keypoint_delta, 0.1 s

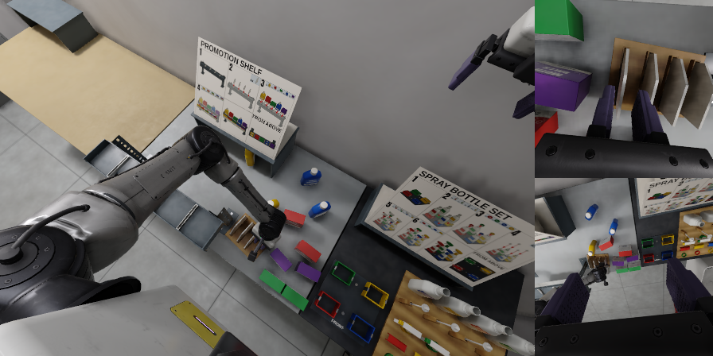R 366 280 261, 0 100 0, 82 0 -57, 94. L -22 873 74, -23 94 -26, -74 0 67, 24. Base. Head 34 69. Camera 1799, 0 93 36, 100 0 0

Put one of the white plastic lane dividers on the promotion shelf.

R500500500 L500504500500500500500500500 B500500500
